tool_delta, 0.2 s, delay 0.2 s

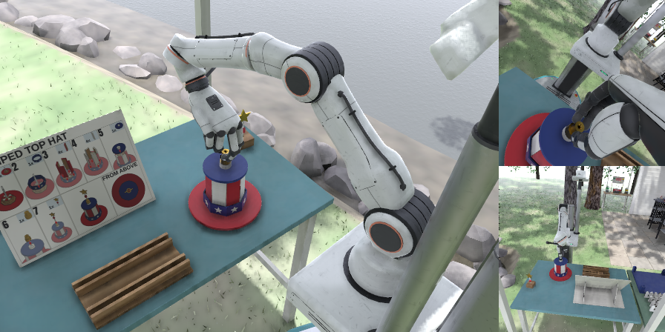R -35 837 971, 2 100 0, 67 -1 -74, 12, tips 20 51 176, 33 85 178, 9 83 177, -14 61 79, -31 59 72. Base. Camera 1857, 3 68 74, 100 -4 0

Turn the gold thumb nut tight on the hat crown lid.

R504499501500498531488t501501500i500499500m500499500r499500500l501500500 B500500500
